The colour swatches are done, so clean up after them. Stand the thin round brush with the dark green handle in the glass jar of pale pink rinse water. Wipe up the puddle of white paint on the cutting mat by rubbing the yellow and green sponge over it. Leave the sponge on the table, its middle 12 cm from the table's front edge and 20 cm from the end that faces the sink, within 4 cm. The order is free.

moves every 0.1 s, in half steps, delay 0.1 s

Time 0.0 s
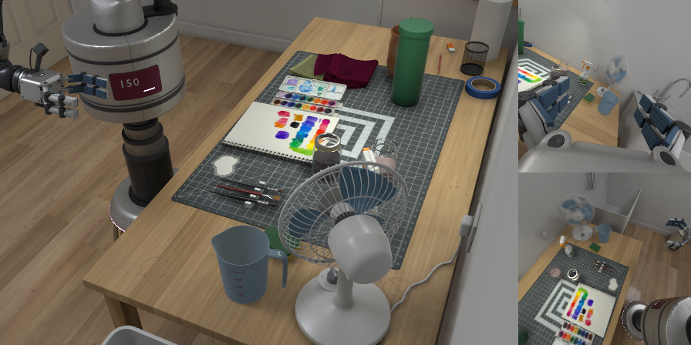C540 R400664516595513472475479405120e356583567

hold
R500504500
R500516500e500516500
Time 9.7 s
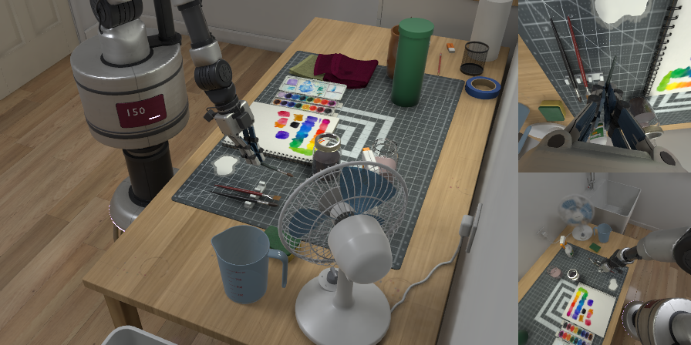C540 R493729544539592489572478566006e438600582

R589446501530558471500
R591446500534558472500
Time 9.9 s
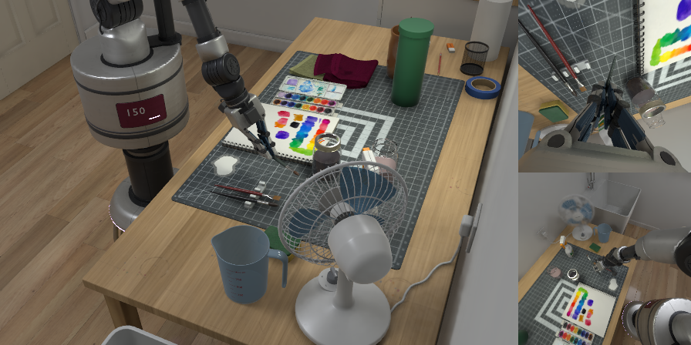C540 R502723544545589489581465546006e439599584

R591446500538558473500
R591448500540556473500
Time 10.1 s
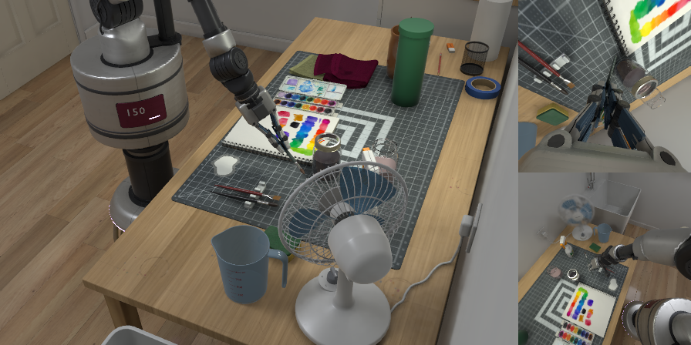C540 R511718545551586491585452524006e441599586

R592448502542554472500
R591450500543552474500
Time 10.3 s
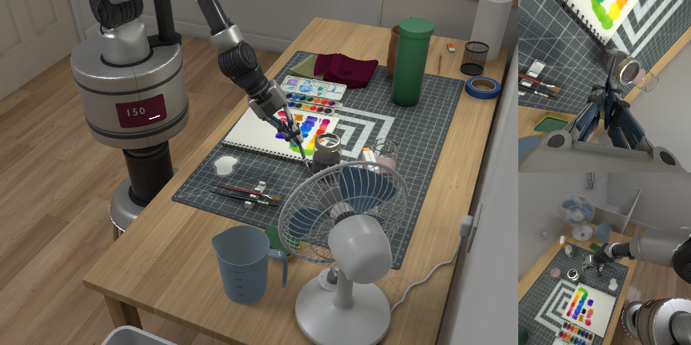C540 R521712545557582492582443499006e442600587

R591450500545550475500
R591450500547548475500
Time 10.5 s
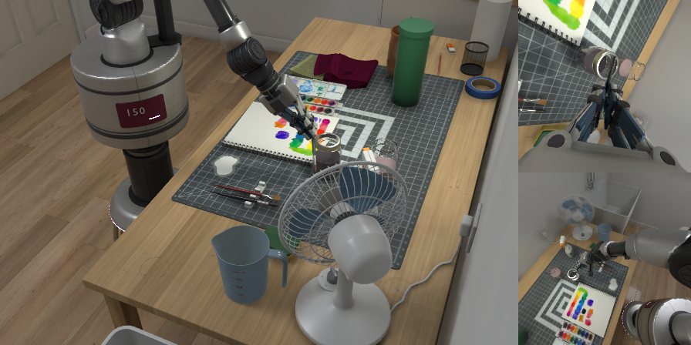C540 R530707545563578494575438475006e444601587

R591450500550548476500
R594452502553546475500
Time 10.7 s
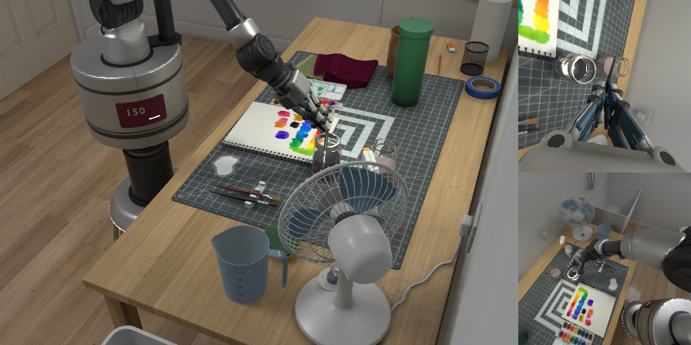C540 R540702545568573496563439452006e447603587

R594454502554542477500
R596454501556540477500
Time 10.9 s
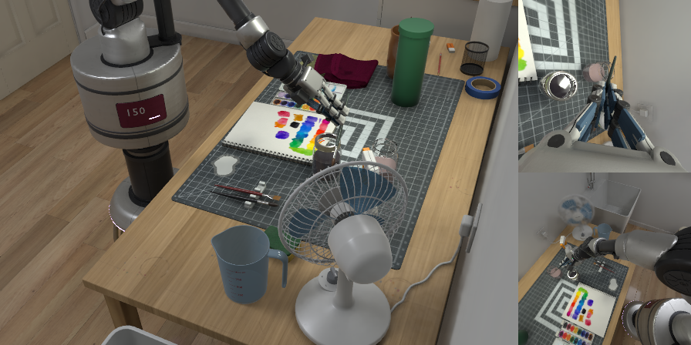C540 R549697546573568499550446433006e449606587

R598454501556538479500
R598458501558536478500
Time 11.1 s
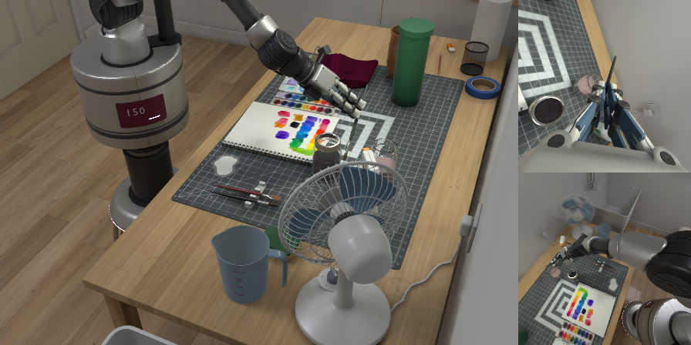C540 R559693546578562502536458417006e452611587

R595460499558534478500
R587468500553528480500
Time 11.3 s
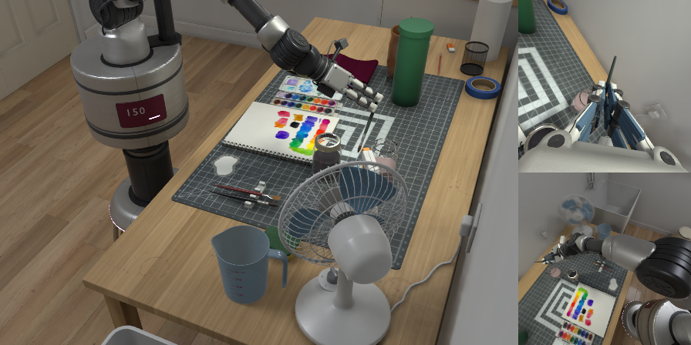C540 R569688546583556505523475406006e456617586

R577476500547522481500
R556486500534516487500
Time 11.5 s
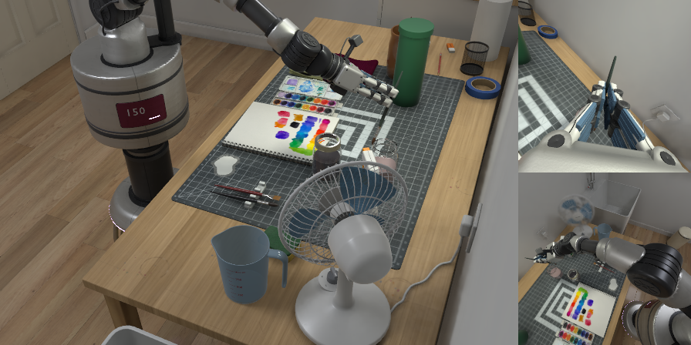C540 R578685546586550507514490401006e459623585

R535492499523510492500
R518494499
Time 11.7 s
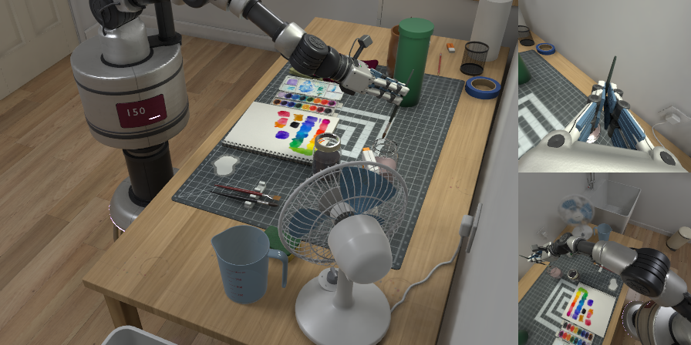C540 R581685546588547508510499400006e461627585

R506500498503502497500
hold
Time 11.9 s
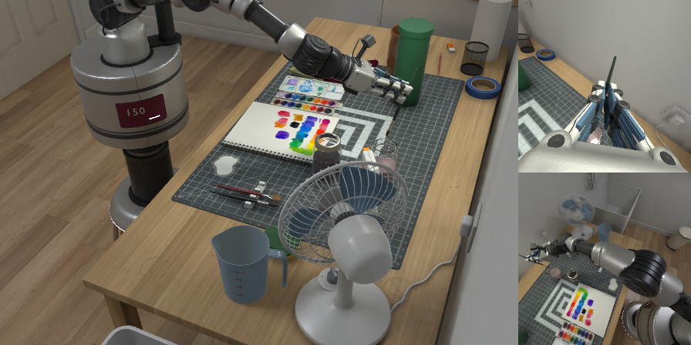C540 R582684546589546508509500400006e461628585

hold
hold
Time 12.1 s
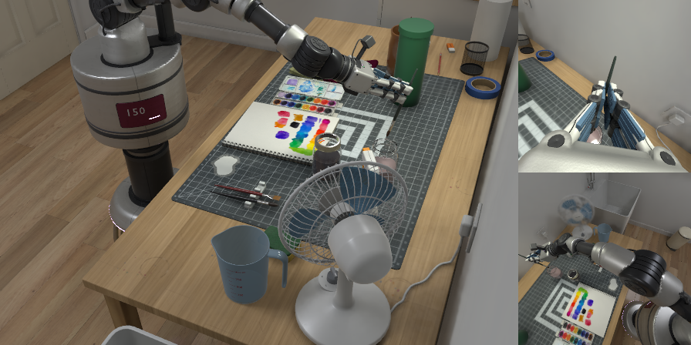C540 R582684546589545508509500400006e461628585

R500510500
R498522499
